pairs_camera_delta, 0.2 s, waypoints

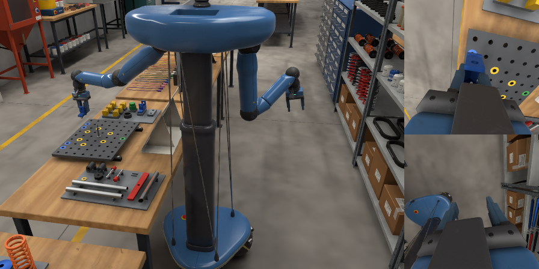R 542 -153 1979, 24 79 57, 96 -9 -27, 67. L -743 -156 2159, 2 88 48, 98 7 -17, 31. Base. Camera 1028, -2 -88 -48

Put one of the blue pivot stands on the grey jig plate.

R: position x=+1 y=+18 z=+9 | L: position x=+1 y=+17 z=+9 grip=-13 | base forward=+0 left=+0 turn_left=+0.0
